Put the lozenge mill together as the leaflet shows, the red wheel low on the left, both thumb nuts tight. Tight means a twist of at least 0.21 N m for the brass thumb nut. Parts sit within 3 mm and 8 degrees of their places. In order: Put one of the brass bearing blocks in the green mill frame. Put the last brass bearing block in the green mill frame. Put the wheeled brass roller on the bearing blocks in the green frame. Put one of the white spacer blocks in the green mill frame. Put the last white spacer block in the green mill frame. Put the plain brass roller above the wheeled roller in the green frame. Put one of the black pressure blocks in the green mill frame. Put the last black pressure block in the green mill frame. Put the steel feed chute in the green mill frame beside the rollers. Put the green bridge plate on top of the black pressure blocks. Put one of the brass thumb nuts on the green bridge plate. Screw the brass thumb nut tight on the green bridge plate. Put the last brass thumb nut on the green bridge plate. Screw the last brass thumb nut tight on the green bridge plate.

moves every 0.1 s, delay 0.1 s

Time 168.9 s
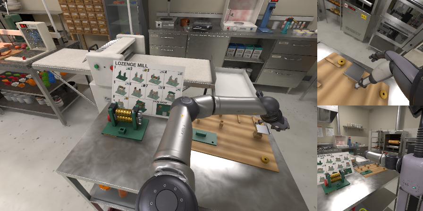C540 R622620358513591540595500470078t513494605i520585605m505584606r492534555e519579336 E422540

Rt500503500i500497500m500497500r500500501
Rt500514501i500494501m500493500r500500499
Rt500495499i500502500m500501500r499500500
Rt500495499i500502500r500500501
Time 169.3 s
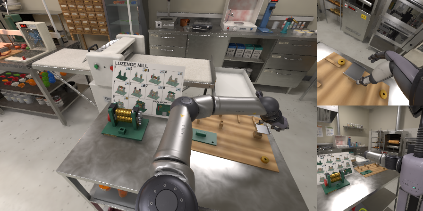C540 R622620358513591540595500470061t513505606i520578606m505578606r492534555e519579336 E422540

Ri500502499r500500501
hold
hold
hold
hold
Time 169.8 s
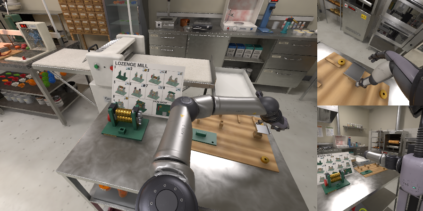C540 R622620358513591540595500470071t513498605i520581605m505581606r492534556e519579337 E422540

hold
hold
R498498499
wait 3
R501508505
R502517510
R503524513
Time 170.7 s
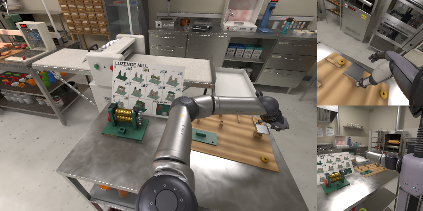C540 R622620358513591540595500470071t513498605i520581605m505581606r492534556e519579337 E422540

R503525512
R502522509
R501518507
R499511504
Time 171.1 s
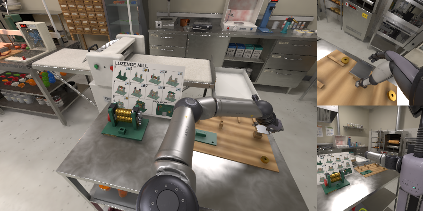C540 R623629363513591540595500470071t513498605i520581605m505581606r492534556e522579336 E422540

R499505501
hold
Rt500504500i500496500m500497500
Rt500511500i500489500m500489500
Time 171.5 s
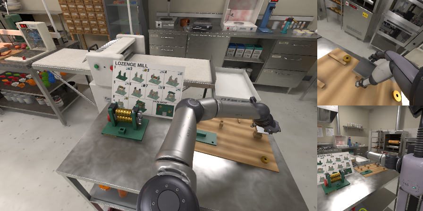C540 R624632364513591540595500470071t513498605i520581605m505581606r492534556e523580335 E422540

Rt500508500i500493500m500492500
Rt500508500m500496499r500500499
Rt501518499i499492500m500493499r500500498
Rt502530495i499486499m500487497r500500497
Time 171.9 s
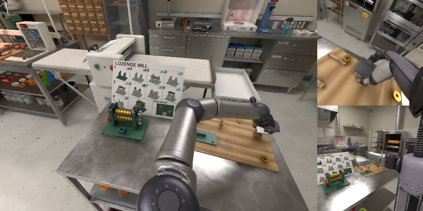C540 R624632364513591540595500470055t513506605i520573605m505573606r492534556e523580335 E422540

R499498500t502531494i499484499m500485497
R499492499t502533491i499480497m500481496r500500498
R499486499t502531492m500482496r500500498
R499477499t502528494i499483498m499484497r500500498
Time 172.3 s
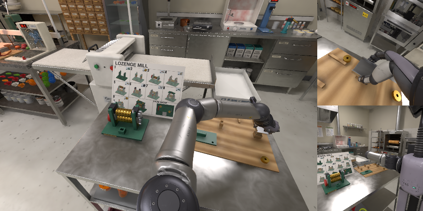C540 R623632364512591540595500470050t512509605i520572605m505572605r492534553e523580335 E422540

R499471499t502523496i499487499m499488498r500500498
R499470499t502517498i499491500m500492499r500500498
R499472499t502512499i500493500m500494500r500500498
R499481499t502509500i500495500m500496500r500501498
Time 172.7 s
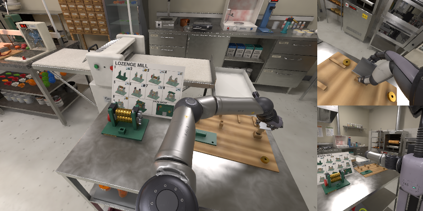C540 R624624364513591540595500470051t512508605i520571605m505572605r492534550e522579336 E422540

Rt501506500i500495500m500497500
R498495499t501510499i500494500m500495499r500501499
Rt501519497i499490499m500491498r500501500
Rt502530494i499485498m500486497
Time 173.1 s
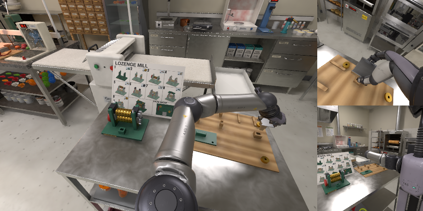C540 R624620364513591540595500470052t513507605i520571606m505572606r492535548e522579336 E422540

Rt503532493i499484498m499485497r500501500
R494494499t503526496i499486499m499488498r500501499
R486486499501500498500t502522497i499489499m500490498
R472478499502499497500t502517498i499491499m500493499
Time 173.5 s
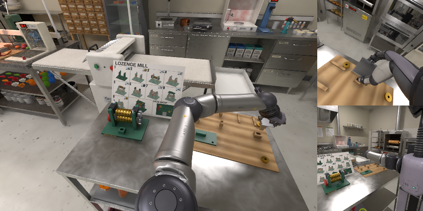C540 R623619364513591540595500470050t512508605i520571605m505571605r492536548e521579336 E422540

R456472499502499496500t501512499i500494500m500495499
R443470499502499497500t501509500i500495500m500496500
R436471499502499497500t501508500i500496500m500497500
R433472499502499497500t501511499i500494499m500495499
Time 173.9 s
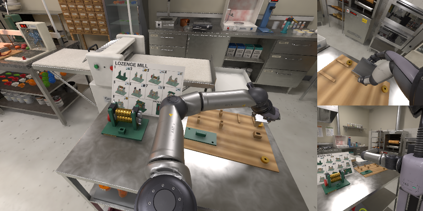C540 R611612364516589542595497470052t513507605i520571605m505572605r492536547e508579338 E422540

R432474499502499497500t502519497i499490499m500491498r500500501
R431475499502499498500t503529494i499485498m500487497
R431477499502499498500i499486499
R430478500502499498500t502523496i499488499m500489498r500500499
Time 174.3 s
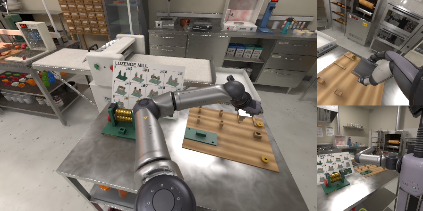C540 R590603364518588545596495472051t513508604i520571605m505571605r492536548e486581337 E422540

R430480500502499498500t501518498i499490500m500492499
R430481500501499498500t501513499i500493500m500494499e446512470
R430482499501499498500t501510500i500494500m500496500e449515466
R430483499501499498500t501507500i500496500m500497500e455517464
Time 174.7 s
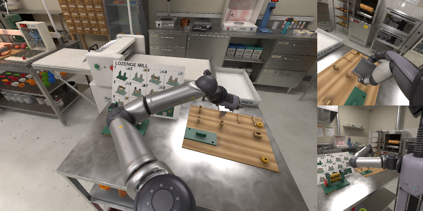C540 R567596365520586547596493473051t513508604i520571605m505571605r492536547e467584329 E422540

R429484499501499498500e458517461
R429485500502500498500t501513499i499494500m500495499r500500501e462517459
R429487500t502522497i499489499m499490498e467517459
R429488500501500498500t502529494i499486498m499487497e472517459
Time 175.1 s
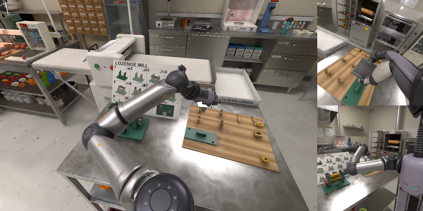C540 R543591365522584549596490474052t513507605i520571605m505572605r492536547e452590316 E422540

R429489499501499498500t502527495m500488498e477517460
R428491499501499498500t502525496r500500499e481516462
R428493499502499498500t502520497i500489499m500490499e485514464
R428495500t501516498i500492499m500493499e487513466
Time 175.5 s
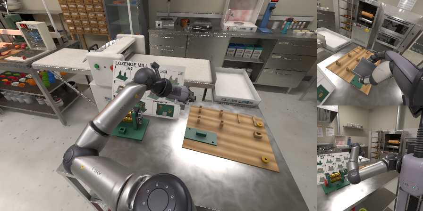C540 R520588366523583550596489474050t513508605i520571605m505571605r492536548e443596303 E422540

R428497500502499498500t501512499i500494500m500495500e490510469
R428500500502499498500t501509500i500495500m500496500e492509472
R428503499502499498500t501507500i500496500m500497500r500500501e494507476
R429507499502499498500t501509499i499495500m500496499e496507480
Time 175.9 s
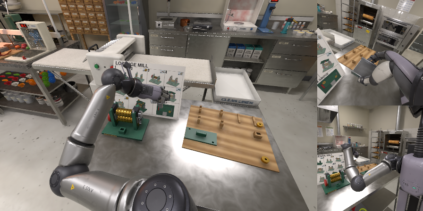C540 R496587366525581553596487475052t513507605i520571605m505572606r492536547e440600292 E422540

R430511499502499497500t501516499i499493500m500494499e494500478
R432517499502499497500t502523497i499489499m500490498e493496478
R434524499502499497500t502524496i499488499e495499481
R440533499503499497500t502522497e499506487
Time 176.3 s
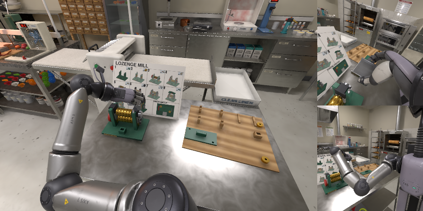C540 R473591367527579555596484476051t513508605i520571605m505571605r492536548e438601284 E422540

R448543499503499497500t502521497i499489499r500500499e503513491
R459552499502499498500t502518498i500490500m500491499e506518493
R471558499t502517498i500491499m500492499e508520494
R482555498t501516498m500493499e509520495
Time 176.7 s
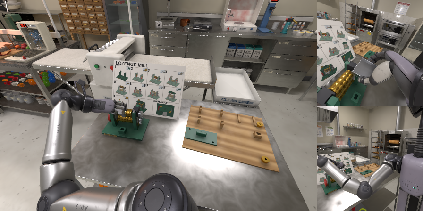C540 R454604367529577557595482476051t513508605i520571605m505571605r492536547e438604280 E422540

R491546498t501515498i499492499
R496532498
Rt502514499i499493500m499494499
Ri500493500
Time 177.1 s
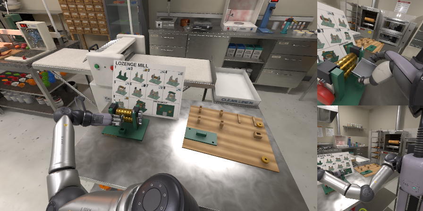C540 R449621367529576558595481476051t512507604i520571605m505571605r492536547e441610279 E422540

R501500499
Rt502515499m500494499
hold
hold
Rt501516498i499492499m500493499
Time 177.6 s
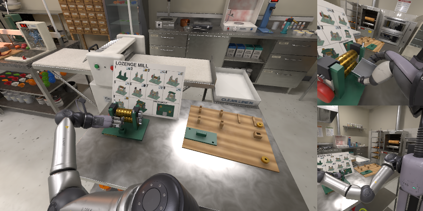C540 R449623367529577557595482476051t513507604i520571605m505571605r492536547e441611279 E422540

R501498498
R502498498
Rt501515499i500492500
Rt501514499i500493500m500494499
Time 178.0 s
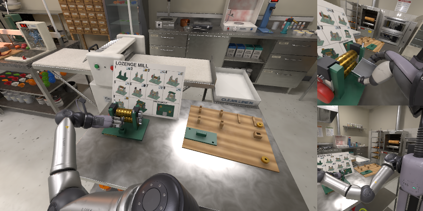C540 R449623367529577557595482476051t513507604i519571605m505571605r492536547e441611278 E422540

R501498499t501513499m500495499
hold
hold
Rt501515499m500494499
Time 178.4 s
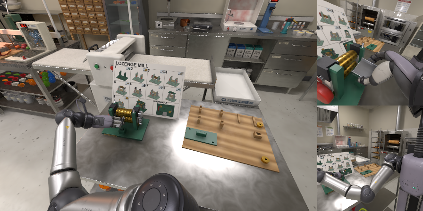C540 R450623367529577557595482476051t513507604i520571605m505571605r492536547e441611278 E422540

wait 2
Ri500492500
Rt501516499
R501498498501500499500m500493499
R501499498502500499500t501517498i499491499
R500500498503500498500t502519498i499490499m500492499
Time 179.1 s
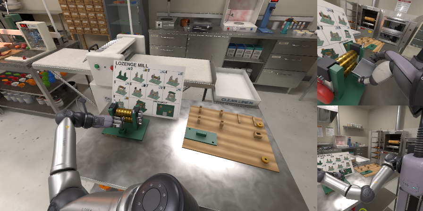C540 R450623367529576558595481476051t512507604i520571605m505571605r492536547e441611278 E422540

R500500499504500498500t502520498m500491499
R500500499504499498500t502519498
R500500499504499498500m500492499
R501500498504500498500
